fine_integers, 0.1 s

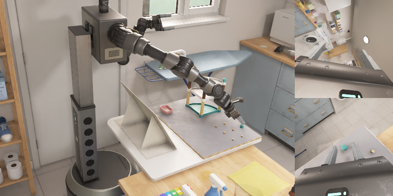R 660 -701 966, 65 -26 -72, -36 -93 0, 44. L 522 -29 1398, 76 -62 20, -46 -29 84, 110. Base. Camera -622 -1909 2010, 41 77 -48, 89 -44 4
65963,-70054,96635,27394,-5137,11051,4360,52160,-2888,139780,14516,2505,11829,11000,0,0,0

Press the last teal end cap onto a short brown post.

66016,-69876,96521,27386,-5145,11067,4360,52130,-2886,139783,14516,2504,11829,11000,-1,-2,0
